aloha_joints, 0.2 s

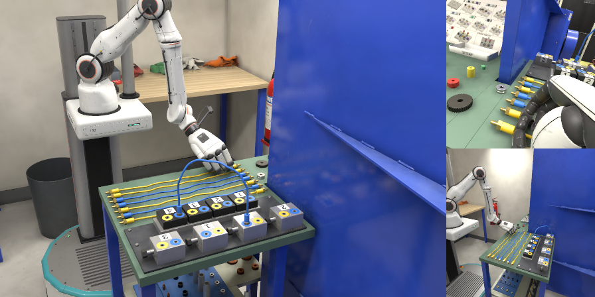R joints -50 41 133 41 -55 44, 449 398 0, 16 44 -88, 98 0 18, 0, tips 26 54 154, 27 75 157, 9 61 105, -14 57 94, -31 56 84. Torso joints 590. Base. Camera 1834 -303 787, -82 40 -41, 43 90 2
[-0.878, 0.709, 2.325, 0.712, -0.968, 0.772, 0.00, 0.026, 0.054, 0.154, 0.027, 0.075, 0.157, 0.009, 0.061, 0.105, -0.014, 0.057, 0.094, -0.031, 0.056, 0.084, 0.590, 0.000, 0.000, 0.000]

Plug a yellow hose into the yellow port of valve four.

[-0.879, 0.719, 2.322, 0.716, -0.979, 0.776, 0.00, 0.025, 0.055, 0.153, 0.027, 0.071, 0.156, 0.009, 0.062, 0.105, -0.014, 0.057, 0.094, -0.030, 0.056, 0.083, 0.590, 0.000, 0.000, 0.000]
